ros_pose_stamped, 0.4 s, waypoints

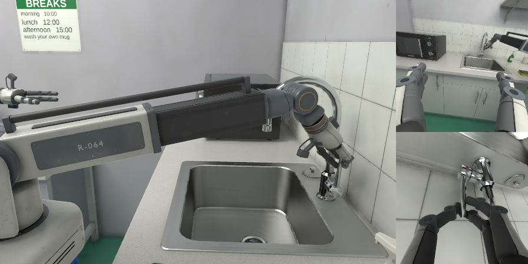R 423 -873 310, 35 -56 -75, 85 52 0, 0, tips 0 -8 144, 12 13 146, -12 0 143. L 586 115 415, 20 -98 -7, -98 -21 5, 126, tips 0 75 145, 12 -74 147, -12 -74 147. Camera -404 -637 617, 94 18 -28, 19 -98 1
right_pose: {position: {x: 0.4228, y: -0.8731, z: 0.3103}, orientation: {x: 0.458, y: 0.816, z: -0.172, w: 0.309}}
right_gripper: {position: 0.0000}
right_thumb: {thumb_x: 0.0000, thumb_y: -0.0075, thumb_z: 0.1445}
right_index: {index_x: 0.0115, index_y: 0.0135, index_z: 0.1465}
right_middle: {middle_x: -0.0115, middle_y: -0.0002, middle_z: 0.1430}
left_pose: {position: {x: 0.5864, y: 0.1154, z: 0.4147}, orientation: {x: 0.578, y: -0.449, z: 0.518, w: 0.443}}
left_gripper: {position: 0.1261}
left_thumb: {thumb_x: 0.0000, thumb_y: 0.0752, thumb_z: 0.1454}
left_index: {index_x: 0.0115, index_y: -0.0741, index_z: 0.1465}
left_middle: {middle_x: -0.0115, middle_y: -0.0741, middle_z: 0.1465}

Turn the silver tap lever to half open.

right_pose: {position: {x: 0.4225, y: -0.8633, z: 0.3105}, orientation: {x: 0.440, y: 0.806, z: -0.209, w: 0.337}}
right_thumb: {thumb_x: 0.0000, thumb_y: 0.0199, thumb_z: 0.1271}
right_index: {index_x: 0.0115, index_y: -0.0129, index_z: 0.1336}
right_middle: {middle_x: -0.0115, middle_y: -0.0130, middle_z: 0.1356}
left_pose: {position: {x: 0.5866, y: 0.1155, z: 0.4145}, orientation: {x: 0.578, y: -0.449, z: 0.519, w: 0.443}}
